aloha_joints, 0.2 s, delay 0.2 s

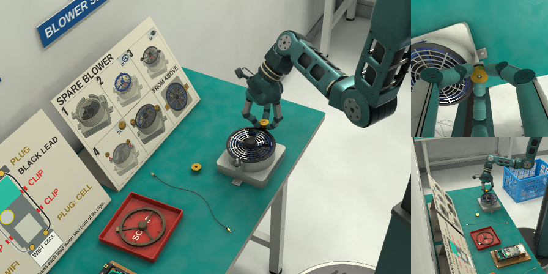R joints 5 1 95 38 -84 106, 407 40 90, -1 0 -100, -36 -93 0, 20, tips 0 -19 152, 16 9 152, -16 9 153. Torso joints 837. Camera -400 712 1076, 61 -36 -70, -57 -82 -7
[0.085, 0.012, 1.654, 0.669, -1.465, 1.858, 0.14, 0.000, -0.019, 0.152, 0.016, 0.009, 0.152, -0.016, 0.009, 0.153, 0.837]

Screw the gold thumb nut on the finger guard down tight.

[0.040, -0.057, 1.734, 0.543, -1.234, 2.211, 0.04, 0.000, -0.011, 0.148, 0.003, 0.003, 0.146, -0.002, 0.002, 0.146, 0.837]
